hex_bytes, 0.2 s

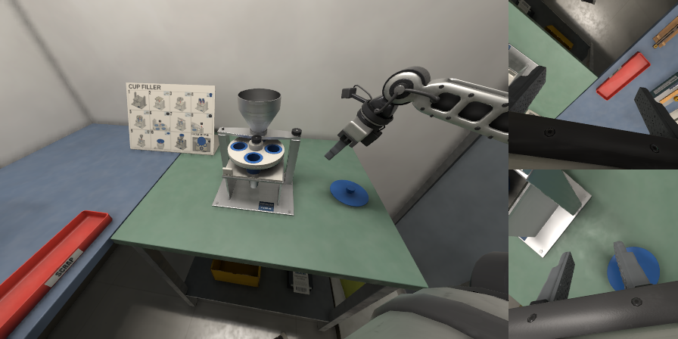R 236 278 416, -28 92 29, 72 0 70, 50. L -262 -17 77, 0 100 0, -93 0 -37, 110. Base. Head -22 40. Camera 458, 0 64 77, 100 0 0

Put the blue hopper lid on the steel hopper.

6399169127C181F8848C0800800800800800800000800800800800800
